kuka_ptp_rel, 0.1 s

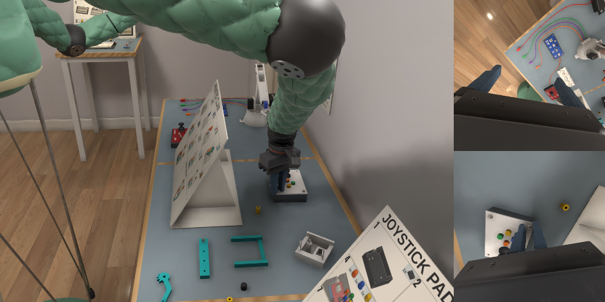R joints 67 67 -110 101 -111 53 -33, 607 -485 846, 0 0 -100, -97 23 0, 15. L joints 45 18 -24 82 32 -116 22, 906 236 1119, 2 1 -100, 0 -100 -1, 110. Torso joints 934. Base. Camera -167 -1056 1503, 61 62 -49, 71 -70 0

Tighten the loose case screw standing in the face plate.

R: PTP_REL {A1 0.64, A2 -0.12, A3 -0.84, A4 0.03, A5 0.07, A6 -0.32, A7 -11.35}
